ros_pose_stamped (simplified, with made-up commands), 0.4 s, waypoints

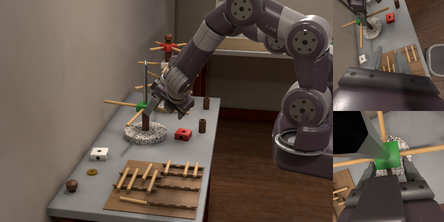R 681 -208 124, 50 5 -86, 10 -100 0, 72. L 470 33 240, 30 -64 -70, -87 11 -47, 34. Base. Camera -26 1217 763, 38 -84 -38, -91 -41 1
right_pose: {position: {x: 0.6808, y: -0.2084, z: 0.1239}, orientation: {x: -0.964, y: -0.049, z: -0.262, w: 0.011}}
right_gripper: {position: 0.0722}
left_pose: {position: {x: 0.4704, y: 0.0329, z: 0.2399}, orientation: {x: 0.552, y: -0.740, z: 0.377, w: 0.076}}
left_gripper: {position: 0.0343}
base: {forward: 0.0000, left: 0.0000, turn_left: 0.000}

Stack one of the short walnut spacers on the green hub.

right_pose: {position: {x: 0.6484, y: -0.2229, z: 0.1661}, orientation: {x: -0.967, y: -0.080, z: -0.244, w: -0.006}}
left_pose: {position: {x: 0.4702, y: 0.0328, z: 0.2401}, orientation: {x: 0.552, y: -0.740, z: 0.377, w: 0.076}}
